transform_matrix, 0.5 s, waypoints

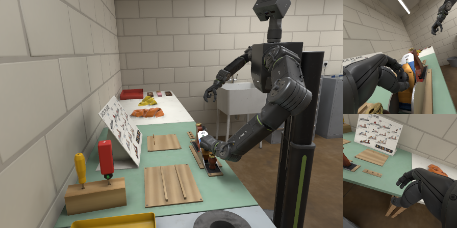R 347 -282 1027, -3 38 -93, 100 8 0, 32, tips 12 17 104, 20 62 105, 5 62 106, -8 34 56, -18 34 49. L 371 245 921, 20 -69 -70, -60 48 -64, 27, tips 15 -19 104, 20 -58 105, 5 -58 105, -8 -34 49, -17 -33 44. Base. Camera 381 1232 1357, 15 -95 -27, -99 -14 -3
right matrix: -0.078 0.996 -0.033 0.347 0.923 0.085 0.375 -0.282 0.377 -0.001 -0.926 1.027; gripper: 0.032; thumb: 0.012 0.017 0.104; index: 0.020 0.062 0.105; middle: 0.005 0.062 0.106; ring: -0.008 0.034 0.056; little: -0.018 0.034 0.049
left matrix: -0.773 -0.604 0.197 0.371 -0.548 0.478 -0.686 0.245 0.320 -0.638 -0.701 0.921; gripper: 0.027; thumb: 0.015 -0.019 0.104; index: 0.020 -0.058 0.105; middle: 0.005 -0.058 0.105; ring: -0.008 -0.034 0.049; little: -0.017 -0.033 0.044
base: 0.000 0.000 0.000

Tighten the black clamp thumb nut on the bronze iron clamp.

right matrix: -0.078 0.996 -0.034 0.347 0.923 0.085 0.376 -0.282 0.378 -0.002 -0.926 1.027; gripper: 0.033; thumb: 0.012 0.016 0.104; index: 0.020 0.061 0.105; little: -0.018 0.033 0.048
left matrix: -0.904 0.386 0.184 0.372 0.164 0.711 -0.683 0.246 -0.395 -0.587 -0.706 0.920; gripper: 0.012; thumb: 0.012 -0.033 0.101; index: 0.019 -0.053 0.104; middle: 0.005 -0.053 0.104; ring: -0.008 -0.034 0.048; little: -0.017 -0.034 0.043
